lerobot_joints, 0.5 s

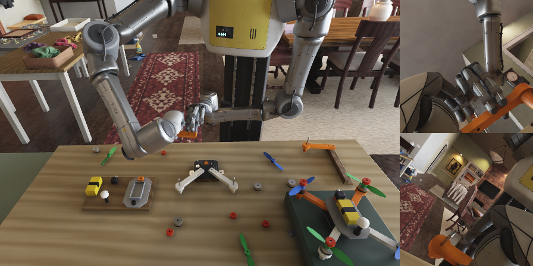R joints 73 31 -108 72 -47 101 33, 408 -136 1015, -47 -6 -88, -87 -17 47, 14, tips 16 33 134, 25 64 135, 6 64 135, -12 46 60. L joints -1 2 -75 86 -101 -84 95, 385 -83 1017, 88 15 -46, -46 -3 -89, 32, tips 15 -26 134, 25 -74 135, 7 -75 135, -11 -43 71. Torso joints 917. Base. Camera 1029 220 1532, -74 -31 -59, -37 93 -3
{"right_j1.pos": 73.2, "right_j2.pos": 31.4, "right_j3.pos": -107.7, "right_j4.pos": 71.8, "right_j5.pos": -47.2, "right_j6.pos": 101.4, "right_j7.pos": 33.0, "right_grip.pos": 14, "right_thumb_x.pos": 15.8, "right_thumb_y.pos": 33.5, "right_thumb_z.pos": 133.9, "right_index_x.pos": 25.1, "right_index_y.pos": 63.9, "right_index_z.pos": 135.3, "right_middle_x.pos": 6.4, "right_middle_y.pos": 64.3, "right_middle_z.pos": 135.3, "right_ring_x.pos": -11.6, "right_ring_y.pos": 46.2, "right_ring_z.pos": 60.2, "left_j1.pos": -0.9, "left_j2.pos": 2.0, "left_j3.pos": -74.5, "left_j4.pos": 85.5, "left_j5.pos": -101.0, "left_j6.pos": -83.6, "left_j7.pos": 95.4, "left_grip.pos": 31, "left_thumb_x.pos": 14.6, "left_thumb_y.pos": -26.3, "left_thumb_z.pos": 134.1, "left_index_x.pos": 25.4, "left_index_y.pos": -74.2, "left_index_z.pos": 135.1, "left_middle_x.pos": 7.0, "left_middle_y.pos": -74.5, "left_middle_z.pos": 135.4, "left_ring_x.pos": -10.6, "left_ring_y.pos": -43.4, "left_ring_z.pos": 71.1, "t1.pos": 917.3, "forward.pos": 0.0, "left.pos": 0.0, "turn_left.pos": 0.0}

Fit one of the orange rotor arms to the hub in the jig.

{"right_j1.pos": 73.3, "right_j2.pos": 31.2, "right_j3.pos": -107.8, "right_j4.pos": 71.7, "right_j5.pos": -47.1, "right_j6.pos": 101.4, "right_j7.pos": 33.3, "right_grip.pos": 0, "right_thumb_x.pos": 17.4, "right_thumb_y.pos": 54.1, "right_thumb_z.pos": 127.0, "right_index_x.pos": 23.4, "right_index_y.pos": 53.2, "right_index_z.pos": 131.6, "right_middle_x.pos": 5.9, "right_middle_y.pos": 52.9, "right_middle_z.pos": 130.3, "right_ring_x.pos": -11.6, "right_ring_y.pos": 46.2, "right_ring_z.pos": 60.2, "left_j1.pos": -6.3, "left_j2.pos": 8.1, "left_j3.pos": -77.3, "left_j4.pos": 97.5, "left_j5.pos": -100.7, "left_j6.pos": -83.5, "left_j7.pos": 91.1, "left_grip.pos": 31, "left_thumb_x.pos": 14.2, "left_thumb_y.pos": -26.2, "left_thumb_z.pos": 134.2, "left_index_x.pos": 26.1, "left_index_y.pos": -75.2, "left_index_z.pos": 135.9, "left_middle_x.pos": 7.0, "left_middle_y.pos": -74.6, "left_middle_z.pos": 135.4, "left_ring_x.pos": -10.6, "left_ring_y.pos": -43.7, "left_ring_z.pos": 70.5, "t1.pos": 917.3, "forward.pos": 0.0, "left.pos": 0.0, "turn_left.pos": 0.0}
